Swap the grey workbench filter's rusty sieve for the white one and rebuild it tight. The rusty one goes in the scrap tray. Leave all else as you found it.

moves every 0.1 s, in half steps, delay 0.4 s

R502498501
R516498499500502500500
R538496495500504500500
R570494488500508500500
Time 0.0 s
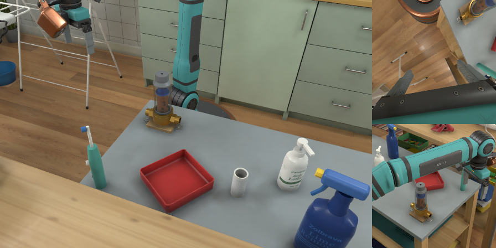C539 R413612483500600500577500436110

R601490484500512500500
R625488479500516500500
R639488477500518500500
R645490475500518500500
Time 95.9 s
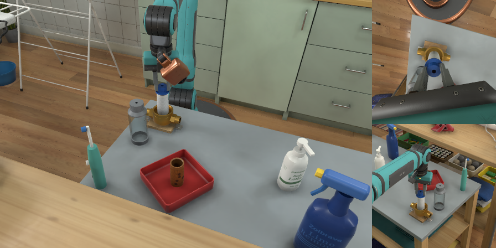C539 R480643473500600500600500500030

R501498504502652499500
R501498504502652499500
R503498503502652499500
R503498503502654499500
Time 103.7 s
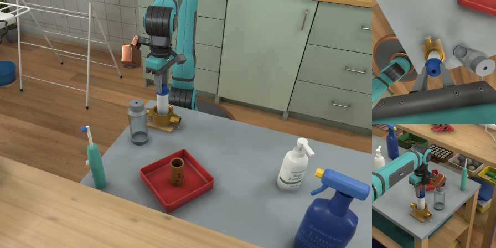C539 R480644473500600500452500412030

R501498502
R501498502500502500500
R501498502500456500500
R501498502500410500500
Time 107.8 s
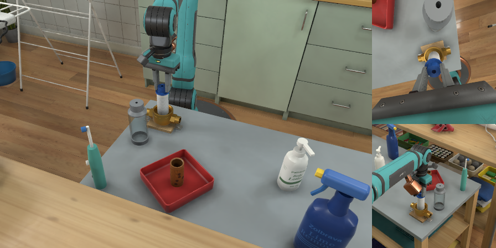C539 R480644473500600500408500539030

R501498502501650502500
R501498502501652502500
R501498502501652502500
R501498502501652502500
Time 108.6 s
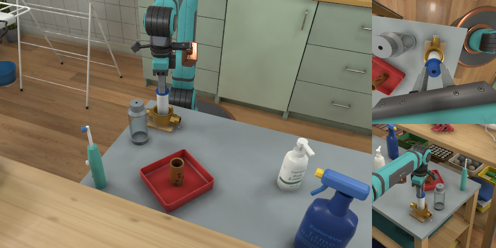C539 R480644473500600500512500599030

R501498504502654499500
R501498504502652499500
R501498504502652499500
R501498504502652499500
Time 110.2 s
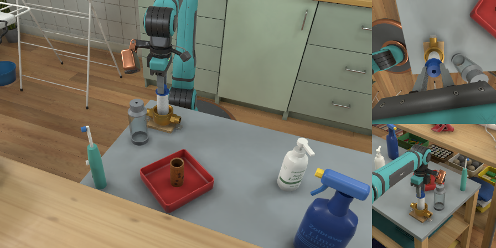C539 R480644473500600500472500404030

R501500502500608500500
hold
hold
R502496501500500500500
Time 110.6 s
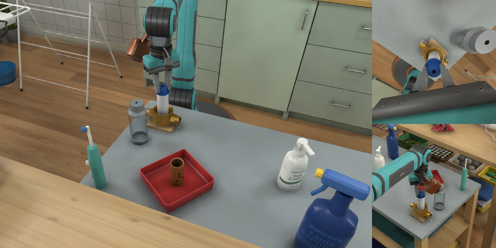C539 R480644473500600500410500456030

R502496501500456500500
R501498502500410500500
R501498502500374500500
R501498502499356498500
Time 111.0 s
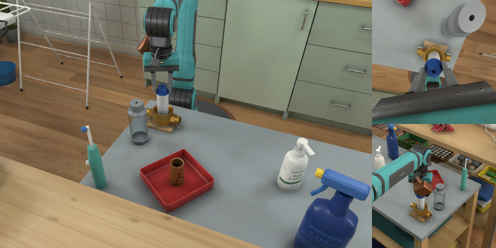C539 R480644473500600500400500491041

R501498502499350498500
R501498502500348500500
R501498502498348501500
R501498504498348501500
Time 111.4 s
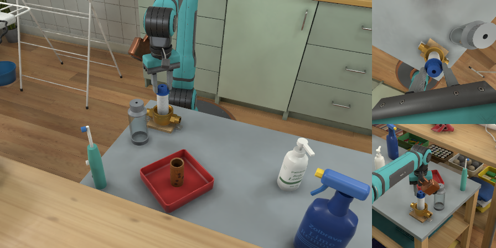C539 R480644473500600500410500456041

R501498504498348499500
R501498502499348498500
R501498502500348500500
R501498502500348500500
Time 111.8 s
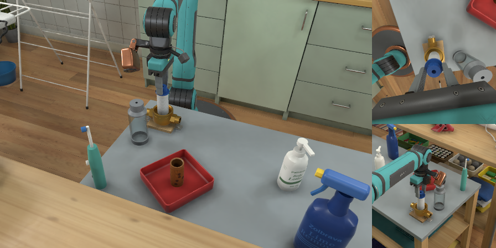C539 R480644473501600501470501405041

R501498502498348501500
R501498502499346498500
R501498502499346498500
R501498502499348498500
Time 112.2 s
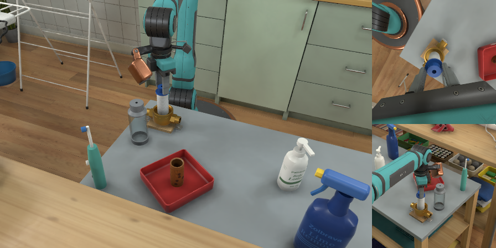C539 R480644473500600501559501419041

R501498502499348498500
R501498502499348498500
R501498502500348500500
R501498502500348500500
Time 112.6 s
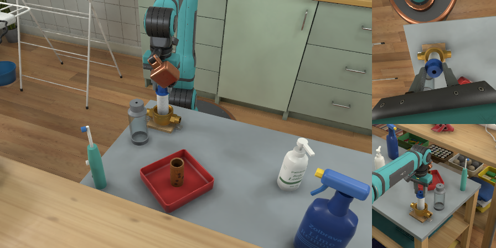C539 R480644473500600501599500489041

R502498501500348500500
R502498499499348498500
R500498500499348498500
R500498500500348500500
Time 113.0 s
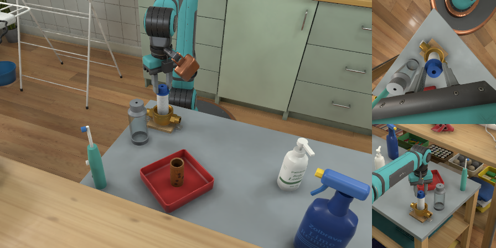C539 R480644473500600500576500565041

R501498502500346500500
R501498502500346500500
R501498502500346500500
R501498502500356500460
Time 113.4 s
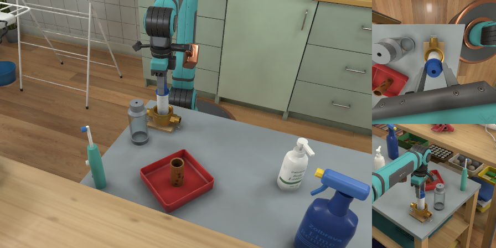C539 R480644473500600500503500600041

R502498501500394500500
hold
R501498502500474500500
hold
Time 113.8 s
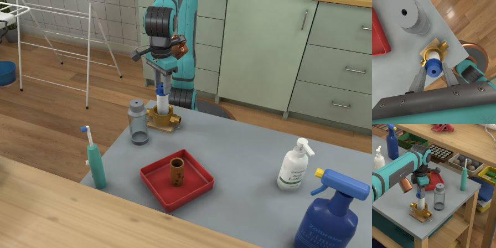C539 R480644473500600500436500577041

hold
hold
hold
R501498502501546502500
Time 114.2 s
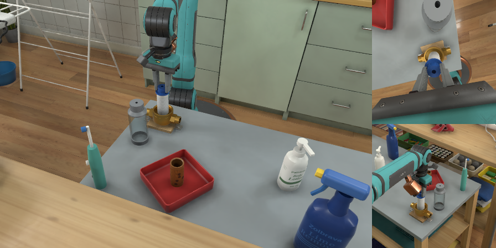C539 R480644473501600500408501540029

R501498502501592502500
R501498502501630502500
R501498502501644502500
R501498502501648502500
R501498502502650501500
R501498502502650501500
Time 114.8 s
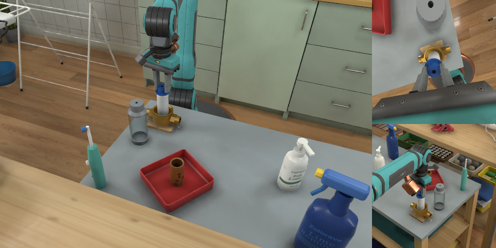C539 R480644473500600500417501555029

R501498502502650501500
R501498504502650499500
R501498504502652499500
R501498504502652499500
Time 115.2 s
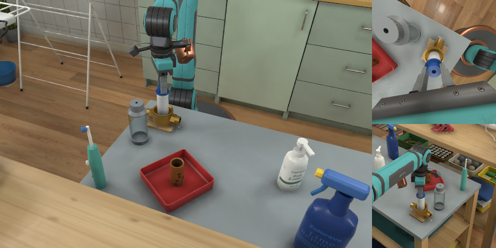C539 R480644473500600499480501598029

R501498504502652499500
R501498504502650499500
R501498504502650499500
R501498504502652499500
